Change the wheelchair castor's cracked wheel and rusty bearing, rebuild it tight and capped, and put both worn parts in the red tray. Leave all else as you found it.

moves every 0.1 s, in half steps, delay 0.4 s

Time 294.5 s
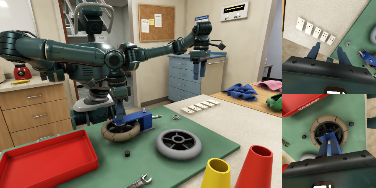C518 R476565385500600500446500584012e402498379 L567542437500600500429500429056e559509509

R501498499501386499500
R501498499500386500500
R501498499499386499500e497510497
R501498499499388499500
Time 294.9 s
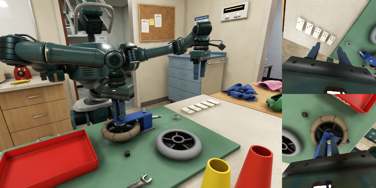C518 R476565385500600500400500507012e401502378 L567542437500600500429500429056e559509509

R500498497500394500500
R500498497500432500500
R500496497
hold
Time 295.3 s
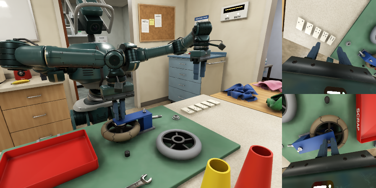C518 R476565385500600500421500439012e401505378 L567542437500600500429500429056e559509509

R501498499
hold
hold
R500484497
